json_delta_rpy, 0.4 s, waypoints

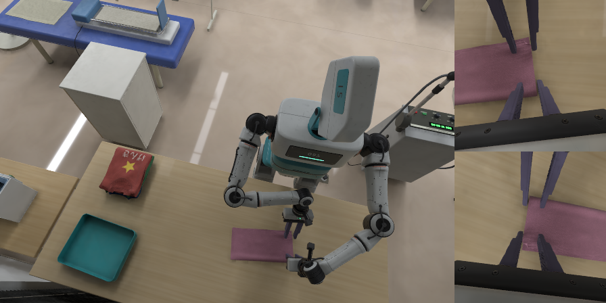R 392 21 810, 47 2 -88, 16 -99 6, 34. L 486 38 807, -28 -10 -95, -16 99 -6, 32. Base. Camera 664 -266 2100, -45 -7 -89, -20 98 2

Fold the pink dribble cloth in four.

{"right": {"position": {"x": 1.2, "y": 1.9, "z": -10.8}}, "left": {"position": {"x": 0.8, "y": 0.9, "z": -11.1}}}
